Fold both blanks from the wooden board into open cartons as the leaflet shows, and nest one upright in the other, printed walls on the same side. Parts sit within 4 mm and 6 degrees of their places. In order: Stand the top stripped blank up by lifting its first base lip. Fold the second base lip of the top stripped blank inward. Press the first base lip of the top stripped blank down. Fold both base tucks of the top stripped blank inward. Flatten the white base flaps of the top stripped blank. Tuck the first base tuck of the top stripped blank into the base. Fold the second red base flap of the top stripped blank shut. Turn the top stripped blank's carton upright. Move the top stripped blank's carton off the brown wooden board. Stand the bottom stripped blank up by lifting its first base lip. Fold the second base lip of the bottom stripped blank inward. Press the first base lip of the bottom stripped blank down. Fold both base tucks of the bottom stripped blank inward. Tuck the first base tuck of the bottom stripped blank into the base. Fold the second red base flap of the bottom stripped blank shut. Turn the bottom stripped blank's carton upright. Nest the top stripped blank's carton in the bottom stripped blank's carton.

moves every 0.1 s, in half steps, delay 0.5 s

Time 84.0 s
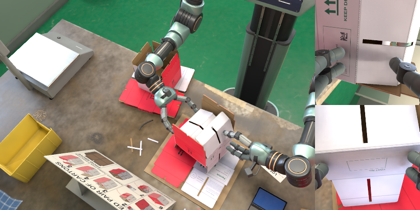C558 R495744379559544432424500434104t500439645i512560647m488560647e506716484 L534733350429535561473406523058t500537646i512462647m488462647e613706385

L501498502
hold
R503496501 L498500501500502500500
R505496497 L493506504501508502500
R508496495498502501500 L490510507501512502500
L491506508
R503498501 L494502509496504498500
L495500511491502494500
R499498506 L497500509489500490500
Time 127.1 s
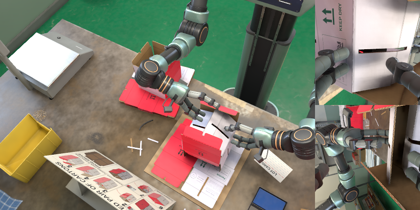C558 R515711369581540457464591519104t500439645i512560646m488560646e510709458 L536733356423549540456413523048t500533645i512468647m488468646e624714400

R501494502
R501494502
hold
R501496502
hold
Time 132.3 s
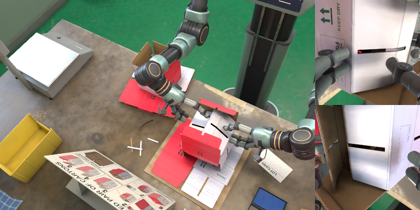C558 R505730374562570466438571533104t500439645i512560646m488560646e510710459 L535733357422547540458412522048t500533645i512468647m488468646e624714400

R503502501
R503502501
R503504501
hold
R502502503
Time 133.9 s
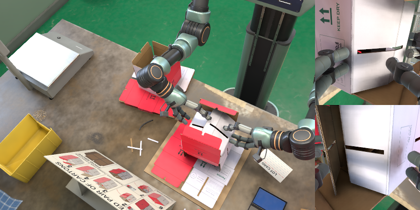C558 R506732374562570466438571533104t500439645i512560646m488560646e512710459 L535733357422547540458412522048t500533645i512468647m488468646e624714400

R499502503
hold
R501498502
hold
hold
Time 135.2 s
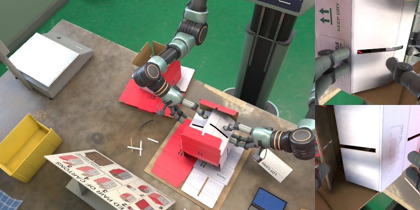C558 R503732375562571466438571534104t500439645i512560646m488560646e509710460 L535733357422547540458412522048t500533645i512468647m488468646e624714400

R503500501
R504500499
R504500499
R506502501 Lm500501501
hold
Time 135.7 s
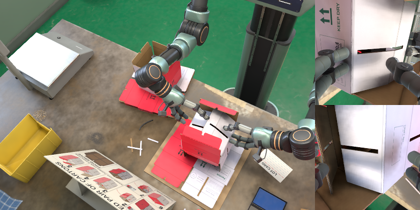C558 R504733375562571466438570534104t500439645i512560646m488560646e510710459 L535733357422547540458412522048t500533645i512468647m488468646e624714400

R501498502
Rt500499500 Lm500501500
hold
hold
R501502502
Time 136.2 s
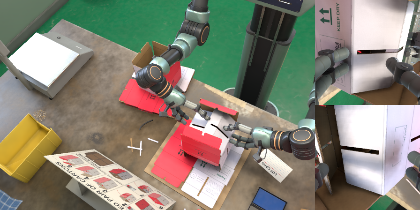C558 R505734374562571466438570534104t500439645i512560646m488560646e511710459 L535733357422547540458412522048t500533645i512468647m488467646e624714400

R501506502
R503510501 Lm500501499
R503510501
R504510502
R504510502501500502500
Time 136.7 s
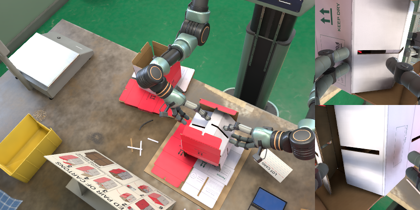C558 R505734374562571466438570534105t500438645i512560646m488560646e511710459 L535733357422547540458412522048t500533645i512468647m488468647e624714400

R504510499t500501500
R506510498499500503500
R506512498
R506512498501500502500
R506510498t500500501 L499498503498500497500
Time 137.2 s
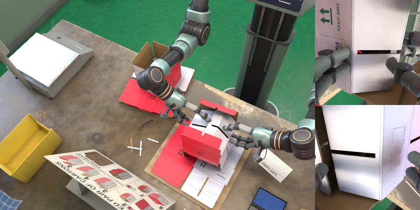C558 R506736374562571466438570534105t500438645i512560646m488560646e512711460 L535733357422547540458412522048t500533645i512468647m488468646e624714400

R506508498 L498498504496500493500
R506508501 L498498504496500493500m500500501
R506506501501500502500 L498498504496500493500
R504502499 L496500505495500492500
R504500499499500503500 L496500505496500491500
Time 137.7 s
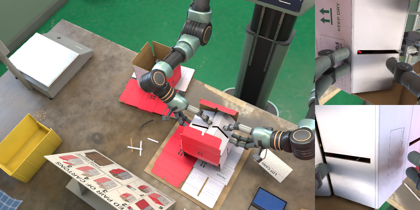C558 R507740373561572467437569534104t500439645i512560646m488560646e513711459 L535733357422547540458412522048t500533645i512468647m488468646e624714400

R504500499t500500499 L498498504496500491500
R504498499 L498498504496500493500
L499498506497500495500
hold
Rt500499500
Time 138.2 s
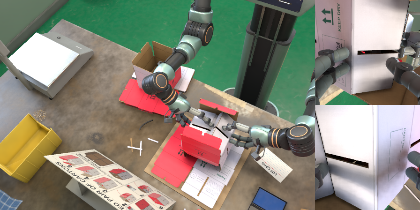C558 R508742372560573467436569535104t500439646i512560646m488560646e515711459 L535733357425554538452416525048t500533645i512468647m488468647e621715401

Lm500500499
hold
hold
L498500504496500493500
R499500503 L496502505492498484500
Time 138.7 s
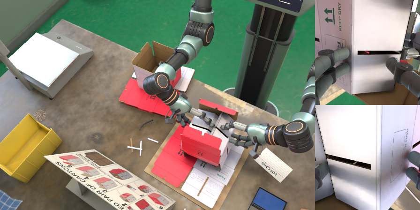C558 R509742372560573467435568534104t500439645i512560646m488560646e516711458 L534734358429560537447420528048t500533645i512468647m488468647e619715402

L494500506492498484500
R498502504 L494500506493500486500
R498502504 L495500503495500489500
R499502503 L497502502493500490500t500500501m500500501
R499502503 L498502504493500490500
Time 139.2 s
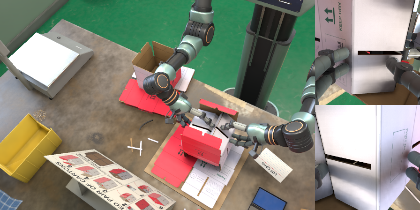C558 R509742372560573467435568534105t500439645i512560646m488560646e516711458 L534734358430562536445421529048t500533645i512468647m488468646e618715402

R499502506 L498502504495500489500
Lt500499500
R499500503
hold
hold
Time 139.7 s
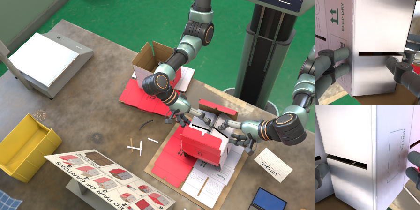C558 R508743372560573467435568534104t500439645i512560646m488560646e515711459 L533735358438572531436431533049t500534645i512468647m488468646e611714404

R499500503 L499502503498500497500m500501499
R495502503500498500500 L499504506496498493500
R495502503 L497504507495498492500
R496500505 L498506504495500492500
R498500504t500501500 L499506503497500492500
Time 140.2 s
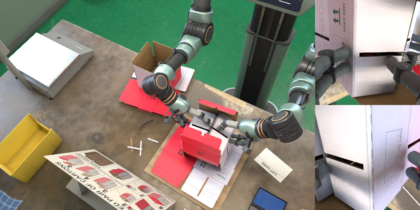C558 R508744373560573467436568534105t500439645i512560646m488560646e515711459 L533735358442576529432435534048t500533646i512468647m488467647e609714405

R499502503 L499504503498500494500
hold
L501500502m500500501
R501498502 Lt500500499
hold
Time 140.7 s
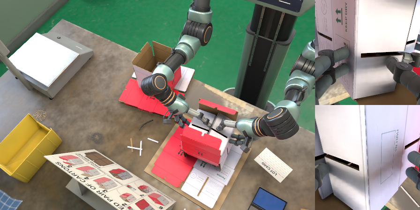C558 R507744373560573468435568534105t500439645i512560646m488560646e514711459 L532737359446580526429440536048t500533646i512468647m488468646e606714407

Rt500499500
R498498501 L499500503499500498500t500499500
R492498498 L499502503498500497500
R488498496 L499504503497498495500
R488500500500498500500 L499506503
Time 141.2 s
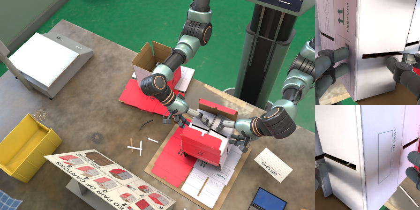C558 R506745373560573468435568534104t500439645i512560646m488560646e513711459 L532738359448582526427442536049t500533646i512468647m488468647e604714407

R492502505 L499506503499500498500
R494504506 L501506502
R497504507 L501504502m500500499
R501504504 L501502502499500498500
hold
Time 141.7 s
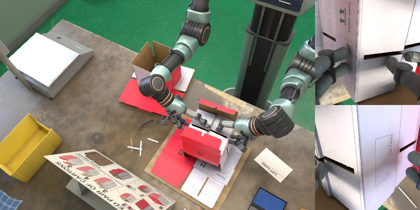C558 R505745372560573468435568534104t500439645i512560646m488560646e512710459 L532739359450583524425445537048t500533645i512468647m488468647e603714408

hold
R498494504 L506496501t500500501
R493486507 L511486498
R485478510 L517478493
R480474513 L522474490
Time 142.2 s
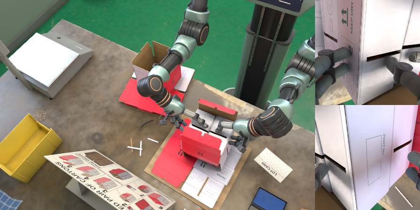C558 R503746373560573468435568533105t500439645i512560646m488560646e510710459 L532740359451584524425446537048t500533645i512468647m488468646e602714409

R483478511 L519480492
R492488505 L512488497
R499496503
hold
hold
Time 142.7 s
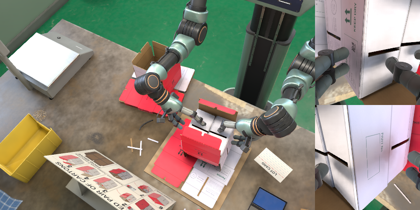C558 R501743375560573468435568533105t500439645i512560646m488560646e509710460 L534737358452584524424446537048t500533646i512468647m488468646e604714408

R503464491498500497500t500508500i500492500m500492500 L501488494499510506500t500507500i500493500m500493501
R502430477496500493500t500505501i500497501m500497501 L502476484497520514500t500516500i500485500m500485501
R491420465493498490500t500516501i500488501m500488501 L501466476499526520500t500516499i500484499m500484500
R481428460493498486500t500504500i500495500m500495500 L496460469499530524500t500511499i500489499
R465440454491498482500t500499499i500497499m500497499 L490454459495534529500i500495500
R455454450488498482500t500496499i500499499m500499499 L483450456494534535500m500498500
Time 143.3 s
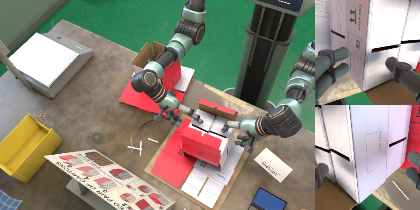C558 R499741376560573468435568533105t500439645i512560646m488560646e507710460 L536735357452584524425446537048t500533646i512468647m488468646e606714406

R457458442488500482500t500500499i500499500m500499500 L474450453495532539500
R471460438490502481500t500502500i500497500m500497500 L469458453493526540500
R492458433491502482500t500516500i500487500m500487500 L464468456491522542500
R514462434492504484500t500501500i500499500m500499500 L460480464491518542500
R540474438492504484500t500499500i500503500m500503500 L456496474492512539500
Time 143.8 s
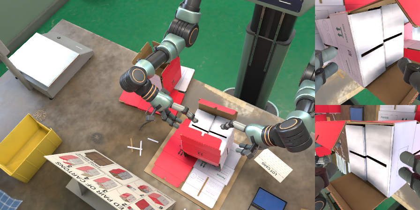C558 R495723366569564465443577528085t500448646i512550647m488550647e498702451 L535726349443575535448435555081t500550645i512452646m488452646e609709392

R556492447493504486500 L454510485491508537500
R562518464494504487500 L454522499490504533500
R560536482495506492500 L459526510492500524500
R538528496497504495500 L478516510495500515500
L493504507
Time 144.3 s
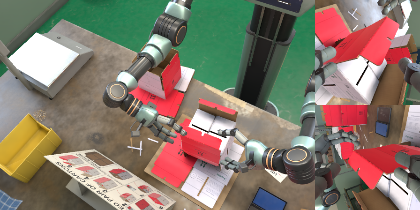C558 R489712347578547459458588521070t500456646i512543647m488543647e489683438 L525716337429552547491427568082t500550645i512451647m488451647e606699378

hold
hold
L502498503
hold
hold
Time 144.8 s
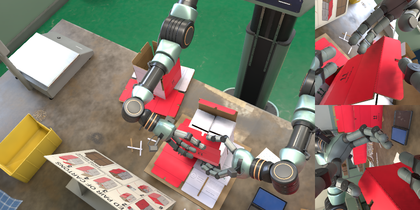C558 R504717337581536455468593518082t500450646i512549647m488549647e495682433 L514721335420535548513432572082t500550645i512451647m488451647e601696377

R502496506
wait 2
R505496511 L503502508
R508496516498500501500 L507506514498500501500
R512494521 L513506523
R514490525500496500500 L516506528
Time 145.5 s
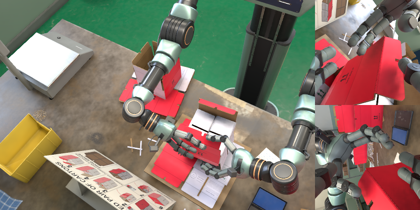C558 R503716337581536454469593517082t500450646i512549647m488549647e495682433 L514721335419535548513432572082t500550645i512451647m488451647e601696377

R514490525500494500500 L515506531
R513492520500494500500 L514508529
R511496517500492500500 L513510527
R508498516499492498500 L512512526498500501500
R508496516499494498500 L512508521488502503500
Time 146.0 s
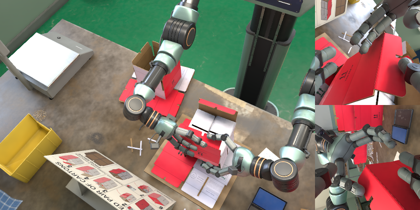C558 R505716340581536454468593517082t500450646i512549647m488549647e497687436 L515722338419535547514433573082t500550645i512451647m488451647e603699379

R508498516500494500500 L509506518476506506500
R509498513500494500500 L507506514471506510500
R508500512500494500500 L506508513471504510500
R507500510 L504516509478502507500
R505498511500498500500 L502524506486502504500
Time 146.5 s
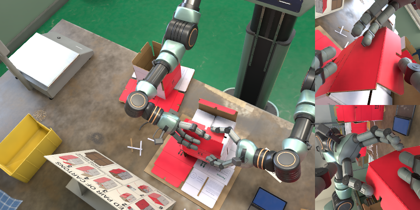C558 R508715344584536459467593515082t500450646i512549647m488549647e498690438 L519725345419535547513433573082t500550645i512451647m488451647e607705386

R505500511500498500500 L502528503
R505502511 L501530502
R506502513 L501530502t500499501
R509504513 L501528502
R510506515 L502526503497500499500
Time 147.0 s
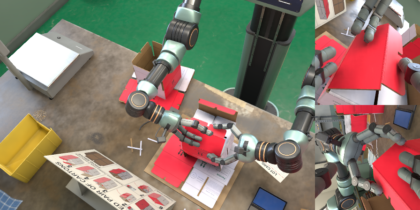C558 R509715347586536463467593513082t500450646i512549647m488549647e499691438 L520729348418540541521454586083t500551645i512451647m488451647e610709392

R509510518 L501522504494500502500t500497500m500501500
L501514504t500496500
Lt500496500
Lt500496500
hold
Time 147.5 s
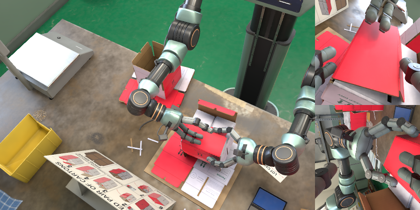C558 R511716350586536464466593513082t500450646i512549647m488549647e500694440 L520737348418540541522456587084t500552646i512451647m488450647e610710392

hold
hold
Lt500499500
R501498502
Lt500500499
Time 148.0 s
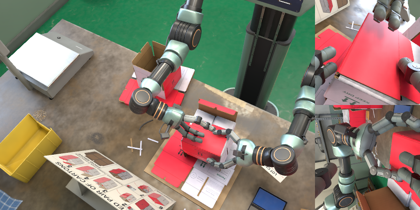C558 R512718352586536464467593513082t500450646i512549647m488549647e502696442 L521740348418541540522458588082t500550646i512451647m488451647e610710393

hold
Lt500501500
Lt500501500
R500492500t500509500i500492500m500492500 Lt500510500i500492500m500492500
R496482493t500513500i500488500m500488500 Lt500510500
R487476492i500488500m500488500 L502490503494500502500t500507500
R476478499t500508500i500488500m500488500 L503476505483502507500
R468486514486496504500t500511500i500488500m500488500 L503466508481504508500
R470504527465486509500t500511500i500488500m500488500 L503462508487504506500
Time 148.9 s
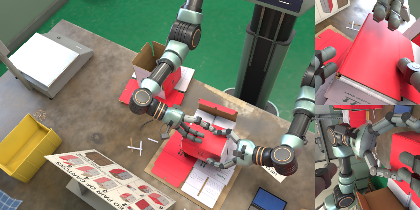C558 R512718352586536464467593513082t500450646i512549647m488549647e501696442 L520740348418541540522458588081t500549645i512451647m488451647e610710393

R474516534451480513500t500512500i500488500m500488500 L501464504499502503500
R474518534447480513500t500513500i500488500m500488500 L500466500512500497500
R474516529444482513500t500505499i500497499m500497499 L498470497522500493500
R474518529444484513500t500515494i500488496m500488496 L498476494526500492500
R477516527445484515500t500503499i500498499m500498499 L499484496528500491500
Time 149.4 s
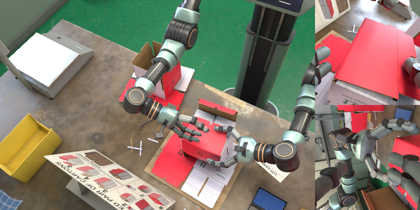C558 R507713351586536464465593509050t500466646i512533647m488533647e498693441 L521736349417541537524467591097t500558645i512444647m488443647e612711395

R478514524443486516500t500513495i500490497m500490497 L498488497528498491500
R479512523442486514500t500497503i500501502m500501502 L499492498522498493500
R481512522442488514500t500504499i500497500m500497500
R484512520443490516500t500513495i500489497m500489497
R488512518444490517500t500495502i500502501m500502501 L502498503500500500500
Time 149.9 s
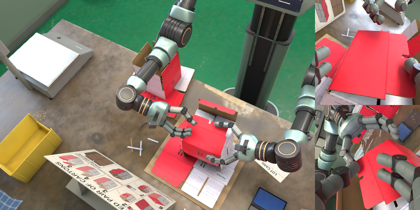C558 R499718359589528463457580458020t500482644i512519646m488519646e493695446 L521728348418539542524456587098t500558645i512444647m488443647e610709392

R491510515443492516500
R492508513443494516500 L501498502
R493510512444496517500
R495510511443496518500
R499510510443496518500
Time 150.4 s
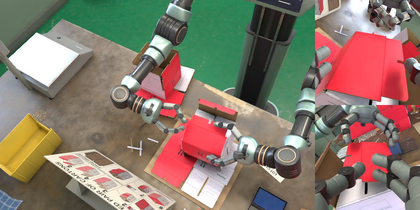C558 R493722364590520460456539420003t500492642i512511644m488511644e489695449 L520727348420536547520442579098t500558645i512444647m488443647e609707388

R501508509444498520500
R501508509444500520500
R501510509444502520500
R501510509445504522500
R499510510446504523500
